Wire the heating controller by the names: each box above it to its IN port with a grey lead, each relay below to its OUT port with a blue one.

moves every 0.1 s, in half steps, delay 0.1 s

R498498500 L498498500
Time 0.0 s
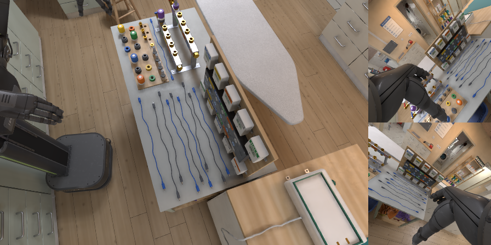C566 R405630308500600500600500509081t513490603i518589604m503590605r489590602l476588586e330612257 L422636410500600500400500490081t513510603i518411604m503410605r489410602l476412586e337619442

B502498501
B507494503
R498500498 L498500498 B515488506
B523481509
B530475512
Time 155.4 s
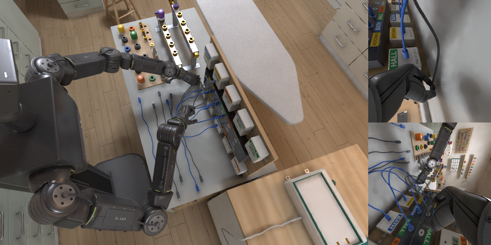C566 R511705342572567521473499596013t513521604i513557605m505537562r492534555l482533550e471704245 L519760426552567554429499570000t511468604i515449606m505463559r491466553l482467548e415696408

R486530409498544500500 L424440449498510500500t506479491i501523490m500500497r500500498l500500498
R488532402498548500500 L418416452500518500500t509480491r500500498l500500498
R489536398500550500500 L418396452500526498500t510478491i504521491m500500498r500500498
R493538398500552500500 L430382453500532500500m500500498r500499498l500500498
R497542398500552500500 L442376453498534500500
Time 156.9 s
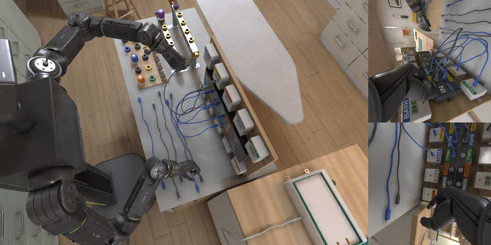C566 R513735284554567449569499572012t513521604i513556605m505536563r492534555l482533550e436720226 L501693400570568524468500595000t515468605i513449606m505462552r492464547l482465543e392668429

R513578467498536500500e436536583 L570484493
R505568480498524500500e453524564 L556500500
R500548490498514500500e474512539 L534504502
L516502501t504480492i502520492
Lt506486495i500514495
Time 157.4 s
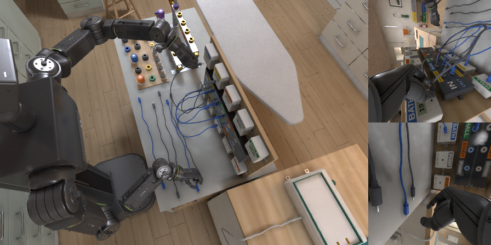C566 R515749278542567438583500556012t513521604i513556605m505536563r492534555l482533550e424726240 L514691399570568523468500595000t508468604i515450606m505462552r492464547l482465542e405670425

Lt508490497i500510497
hold
R500500498
Lt502488496
hold
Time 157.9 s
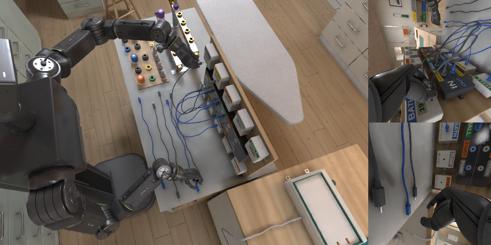C566 R515749278541567438583500556012t513521604i513556605m505536563r492534555l482533550e424726241 L514691399570568524468500595001t514469605i513449606m505462552r492464547l482465542e406670425

R500500498 L498498500t500488496
hold
R502500500
hold
R500500498
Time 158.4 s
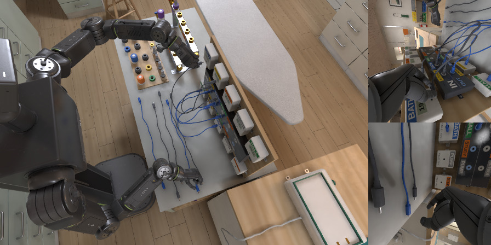C566 R515750278541567438583500556012t513521604i513556605m505536563r492534555l482533550e424726241 L514691400570568524468500595001t513469605i513448606m505462552r492464547l482465542e406670425

hold
hold
L504498498
L508496500
L512496501
L512496501
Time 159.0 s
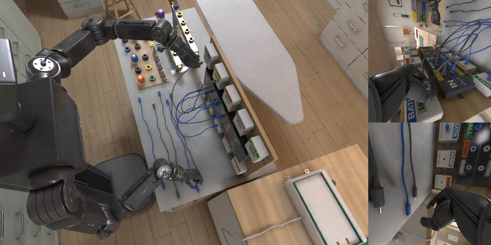C566 R516750278541567438583500556012t513521604i513556605m505536563r492534555l482533550e424726241 L515691400570568524468500595001t513469605i513448606m505462552r492464547l482465542e407670425

L510496502t500489496i502512496
L508498502
L508498502
L508498502
L506498502
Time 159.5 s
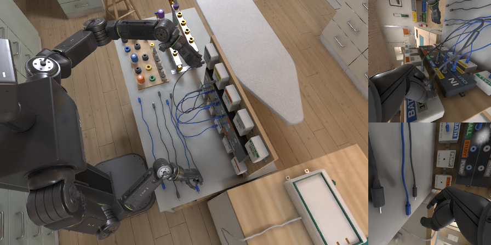C566 R515750278541567438583500556012t513521604i513556605m505536563r492534555l482533550e424726241 L517690401570568523468500595001t513469605i513449606m505462552r492464547l482465542e409671424

Lt500486495i502513495
Lt500484494i502515494
Lt500482493i503517493
Lt501480492i504519492
Lt502478491i504521491
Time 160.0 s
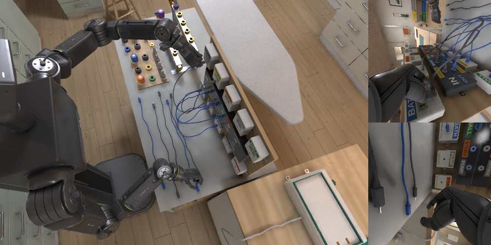C566 R516750278541567438583500556012t513521604i513556605m505536563r492534555l482533550e424726241 L518690401570568524468500595001t513469605i513449605m505462552r492464547l482465542e409671424

Li501522491
hold
Lt505478491
Lt505481493i502519492
Lt505487496i501513496
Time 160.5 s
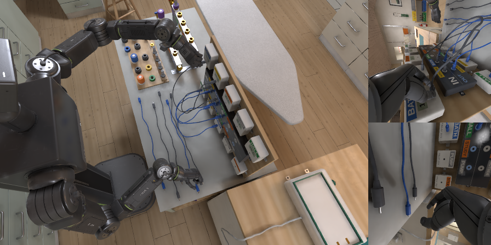C566 R516750278541567438583500556012t513521604i513556605m505536563r492534555l482533550e424726241 L518690401570568524468500595000t511469605i514449606m505462552r492464547l482465542e409671424

Lt504488496i501510496
Lt504487495i502511496
Lt503488496i502511496
hold
hold
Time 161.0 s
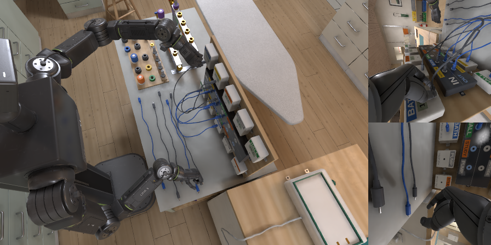C566 R516750278541567438583500556012t513521604i513556605m505536563r492534555l482533550e424726241 L518690401570568524468500595001t513469605i513449606m505462552r492464547l482465542e410671424

hold
L500498502500506498500t502487496i501512496
L504498504500510498500i502513496
L506498506500512498500
L506500506500510498500t503484494i503515495
L506500506t502482493i502518493
L506500504502504500500t502479491i503521491
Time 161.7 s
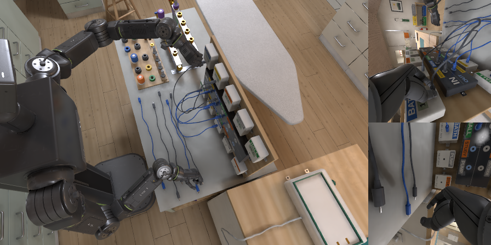C566 R515750278541567438583500556012t513521604i513556605m505536563r492534555l482533550e424726241 L518690401572567519474500596001t514469605i514449606m505462552r492464547l482465542e410671423

Lt502477490i504523490
Lt502475489i505525489
Lt502474488i505526488
hold
L502502500t500487495i502514495
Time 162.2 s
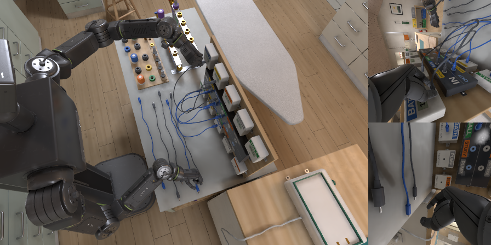C566 R515750278541567438583500556012t513521604i513556605m505536563r492534555l482533550e424726241 L518690402572567518476500597000t514468605i513449606m505462552r492464547l482465542e411671423

L500504496t500501500i499500500
L494504492t500501500i500499500
L488504491t500501500i500498500
L482502491t500501500i500498500
L480500491t500502500i499498500
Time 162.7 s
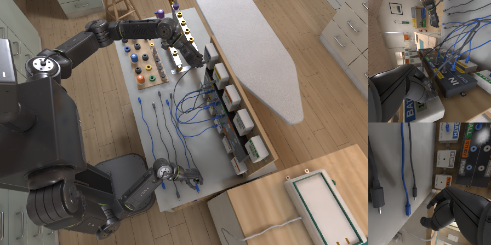C566 R516750278541567438583500556012t513521604i513556605m505536563r492534555l482533550e424726241 L518691401572567519475500597003t514470605i513447606m505462552r492464547l482465542e410672423

L482498491t500506499i500497499m500501504r500500502l500501503
Lt499505499i500499499m500501503r500501503
Lm500501507r500502506l501502505
L498500498t499501500i500501500m500500504l500501502
Lm500500503r500500503
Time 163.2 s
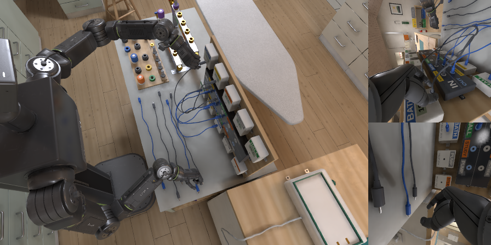C566 R515750278541567438583500556012t513521604i513556605m505536563r492534555l482533550e424726241 L515691400572567519475500597010t513476604i513444605m505463556r492465550l482466546e408672424

Lm500500502r500500502l500500501
L498498496500498500500t500498500i500502500m500500504r500500503l501500503
L496496496500492498500t500495500i500504500
L496496494500486496500i500504500
L498496496500486498500t500496500i501504500
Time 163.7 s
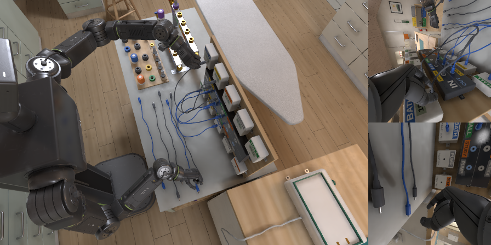C566 R516750278541567438583500556012t513521604i513556605m505536563r492534555l482533550e424726241 L515691400572567520473500596006t513473604i513447605m505463562r492466556l482467549e407672424

Lt500496500i501504500
Lt500496500i501504500
L498498496t500496500i500504500
Lt500496500
L498498498t500498499i500502499
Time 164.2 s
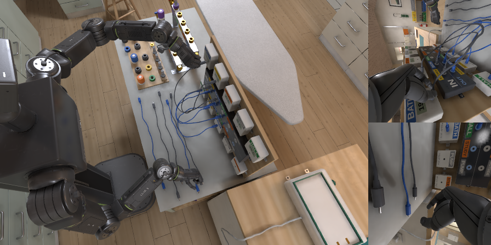C566 R516750278541567438583500556012t513521604i513556605m505536563r492534555l482533550e424726241 L515691400571566524468500595000t513469605i514452606m505463563r492466556l482467550e407671425

L502496500498500502500t500494497i501506497m500500498r500500499l500500499
L506494500t501488496i502513496m500500497r500500497l500500498
L510492500t501487496i502513496
L514492501m500500497l501500498
L518494503i502512495m500500497r500500498l501500498
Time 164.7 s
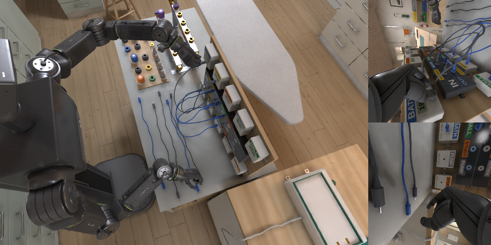C566 R515750278541567438583500556012t513521604i513556605m505536563r492534555l482533550e424726241 L516690400570567523468501595000t514467605i514454605m505463560r492466553l482467548e407671424

L520498505r500500498
L520500507m500500497r500500498l500500498
L520500507
L516500505t498487495m500500498r500500498l500500498
L514502505m500500498r500500498
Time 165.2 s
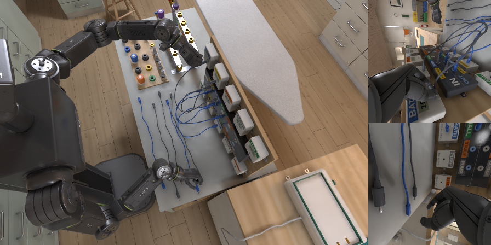C566 R515749278542567438583500556012t513521604i513556605m505536563r492534555l482533550e424726241 L518690400570568523468501595000t516468605i514455605m506463556r492466551l482467545e410671423

R502502500
Lm500500498r500499498l500499499
hold
hold
L506506502t498484494i502512495m500499499r499499499l500499499
L498506500i503513495
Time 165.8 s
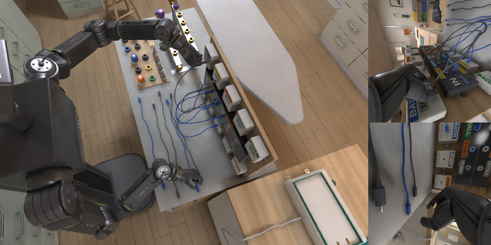C566 R515749278542567438583500556012t513521604i513556605m505536563r492534555l482533550e424726241 L518690400570567523469501595000t517468605i514455605m506463553r492465548l482466543e410671423

L492506498i502513495
L488506497r500499499
L488504495
hold
L494502496t500491497i502508497m500500501l500500501
